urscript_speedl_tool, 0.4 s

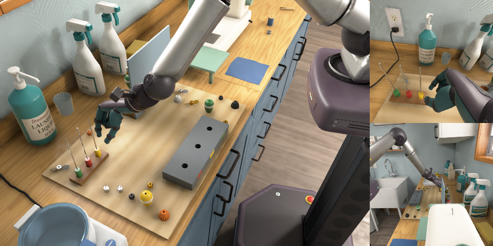R -222 648 612, -34 87 -37, -74 0 67, 9, tips 15 30 125, 16 64 125, 6 43 74, -10 40 66, -22 39 59. Base. Camera 1608, 0 70 72, 100 0 0

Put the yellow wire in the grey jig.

speedl(in_tool([0.009, 0.000, 0.077, 0.00, 0.00, 0.01]), a=5)
rq_move(224)
set_thumb([0.000, 0.000, 0.000])
set_index([0.000, 0.000, 0.000])
set_middle([0.000, 0.000, 0.000])
set_ring([0.000, 0.000, 0.000])
set_little([0.000, 0.000, 0.000])
set_base([0.000, 0.000, 0.000])
